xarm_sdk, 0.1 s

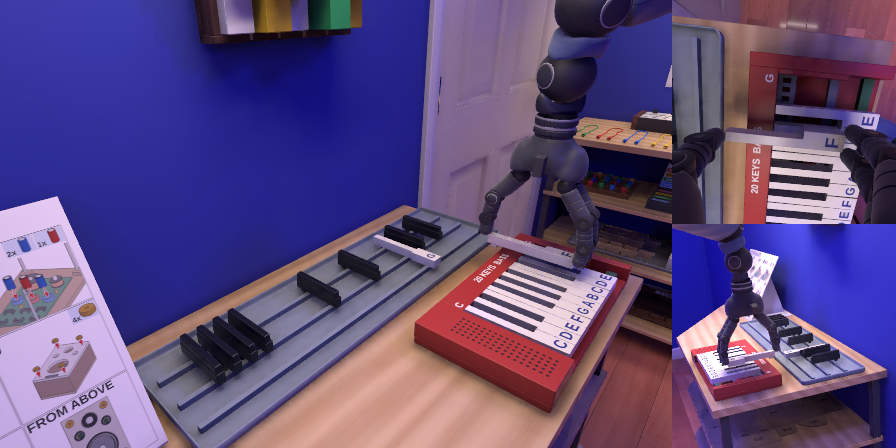R 696 -334 88, 1 0 -100, -100 -10 -1, 138, tips 0 -81 178, 15 80 179, -15 80 179. Base. Camera 442 356 438, 66 -61 -43, -69 -72 -3
arm.set_servo_cartesian([695.9, -333.6, 88.2, -179.2, 0.2, -84.4])
arm.set_gripper_position(771)
arm.move_thumb(0.0, -80.8, 177.6)
arm.move_index(15.2, 80.1, 178.7)
arm.move_middle(-15.2, 79.6, 178.9)
base.move(0.0, 0.0, 0.0)

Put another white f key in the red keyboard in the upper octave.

arm.set_servo_cartesian([661.6, -366.5, 87.2, -179.8, 0.0, -84.4])
arm.set_gripper_position(689)
arm.move_thumb(0.0, -71.7, 179.6)
arm.move_index(15.2, 72.7, 180.8)
arm.move_middle(-15.2, 71.8, 180.8)
